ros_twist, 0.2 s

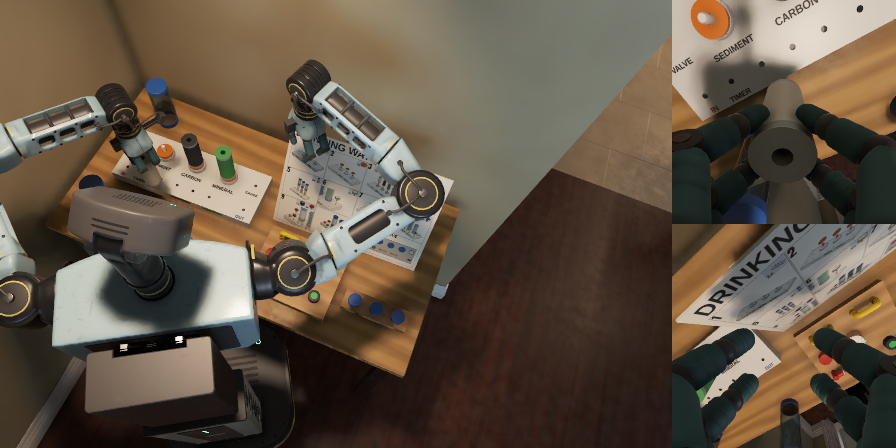R 402 -312 311, 0 0 -100, -92 -38 0, 38, tips 19 -27 131, 19 28 131, -19 27 131, -19 -27 131. L 476 84 198, -1 0 -100, -85 -52 1, 16, tips 19 15 130, 19 -17 131, -19 -16 131, -19 15 130. Base. Camera -250 -197 1322, 40 -14 -91, -16 -98 8

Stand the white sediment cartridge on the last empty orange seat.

right_twist: {linear: {x: 0.000, y: 0.000, z: 0.000}, angular: {x: 0.00, y: 0.00, z: 0.00}}
right_gripper: {position: 0.038}
right_thumb: {thumb_x: 0.000, thumb_y: 0.000, thumb_z: 0.000}
right_index: {index_x: 0.000, index_y: 0.000, index_z: 0.000}
right_middle: {middle_x: 0.000, middle_y: 0.000, middle_z: 0.000}
right_ring: {ring_x: 0.000, ring_y: 0.000, ring_z: 0.000}
left_twist: {linear: {x: 0.213, y: -0.039, z: 0.053}, angular: {x: -0.02, y: 0.01, z: 0.26}}
left_gripper: {position: 0.002}
left_thumb: {thumb_x: 0.000, thumb_y: 0.000, thumb_z: 0.000}
left_index: {index_x: 0.000, index_y: 0.000, index_z: 0.000}
left_middle: {middle_x: 0.000, middle_y: 0.000, middle_z: 0.000}
left_ring: {ring_x: 0.000, ring_y: 0.000, ring_z: 0.000}
cmd_vel: {linear: {x: 0.000, y: 0.000}, angular: {z: 0.00}}
